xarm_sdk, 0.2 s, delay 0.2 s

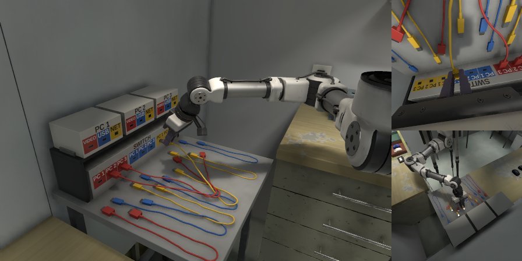R 808 -48 94, 49 9 -87, -18 98 0, 13. Base. Camera 250 507 502, 56 -71 -43, -77 -63 3
arm.set_servo_cartesian([808.3, -48.2, 93.7, -179.8, 29.6, -169.3])
arm.set_gripper_position(98)
base.move(0.0, 0.0, 0.0)

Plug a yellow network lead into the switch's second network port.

arm.set_servo_cartesian([824.6, -138.9, 88.2, -180.0, 29.7, -168.8])
arm.set_gripper_position(0)
base.move(-0.2, 0.0, 0.0)
